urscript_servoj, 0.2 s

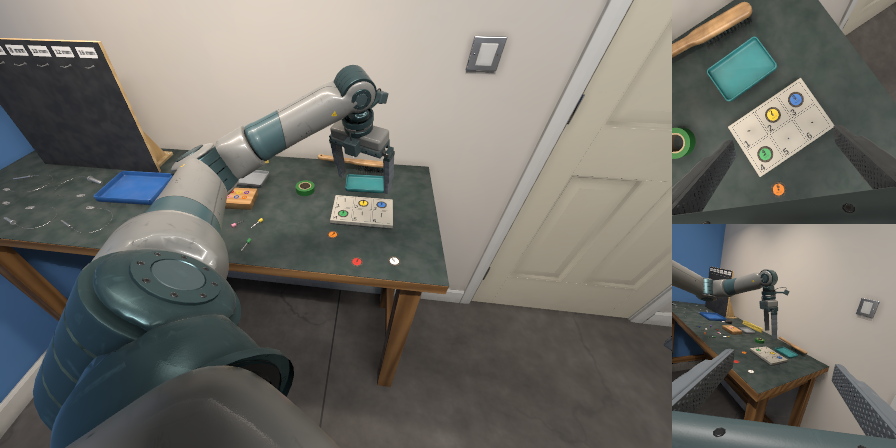R joints 33 27 -11 108 -74 71 -49, 590 -87 257, 11 99 -7, 99 -10 10, 128. L joints 49 64 -31 103 -114 102 40, 604 520 139, 26 7 -96, 27 -96 0, 128. Torso joints 682. Camera 109 64 593, 48 56 -68, 75 -66 0
servoj([0.5717, 0.4763, -0.1848, 1.8783, -1.2862, 1.2456, -0.8574]) # right
rq_move(0) # right
servoj([0.8500, 1.1091, -0.5361, 1.7954, -1.9896, 1.7777, 0.6901]) # left
rq_move(0) # left
set_torso([0.682])

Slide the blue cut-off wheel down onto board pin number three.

servoj([0.8503, 1.1140, -0.5331, 1.7984, -1.9785, 1.7832, 0.6916]) # left
